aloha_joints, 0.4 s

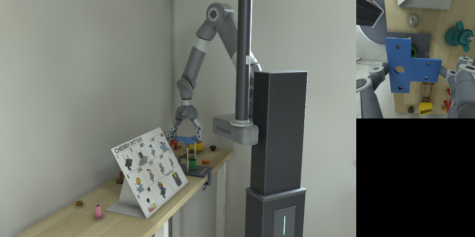R joints -31 23 -8 131 -2 31 -31, 425 159 183, 0 -1 -100, 75 66 0, 108, tips 0 -69 176, 30 101 174, 0 62 179, -30 96 176. Torso joints 927. Base. Camera -1246 993 654, 89 -42 -19, -43 -90 0
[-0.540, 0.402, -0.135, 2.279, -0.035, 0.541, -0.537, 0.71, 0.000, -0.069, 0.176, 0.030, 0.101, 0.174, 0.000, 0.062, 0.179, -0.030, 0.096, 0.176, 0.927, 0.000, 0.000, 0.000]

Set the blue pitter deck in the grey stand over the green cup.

[-0.529, 0.431, -0.122, 2.249, -0.021, 0.539, -0.545, 0.61, 0.000, -0.047, 0.177, 0.030, 0.107, 0.170, 0.000, 0.029, 0.176, -0.030, 0.096, 0.176, 0.927, 0.000, 0.000, 0.000]
